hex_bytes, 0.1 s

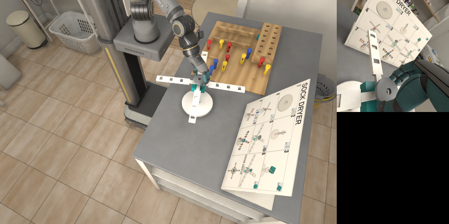R 81 670 534, -3 100 -1, 54 0 -84, 44, tips 13 11 104, 18 67 105, 3 68 106. Base. Camera 1717, -6 87 49, 100 7 0

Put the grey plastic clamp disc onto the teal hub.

8077F9838800800800A54800800800800800800800800800800800800
